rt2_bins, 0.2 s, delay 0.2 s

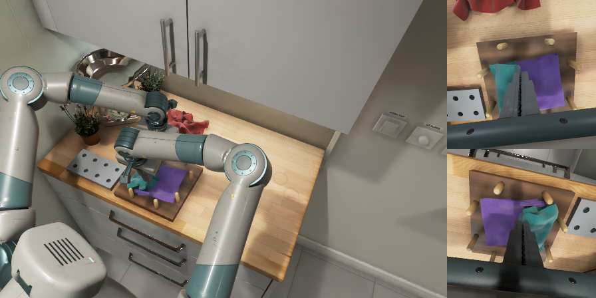R 491 126 117, 19 4 -98, -6 100 3, 2. L 596 134 117, 4 4 -100, 5 -100 -3, 2. Base. Camera 17 -306 1092, 57 20 -79, 41 -91 6

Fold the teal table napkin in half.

0 127 133 145 126 121 127 249 126 134 145 127 122 128 245 128 128 128
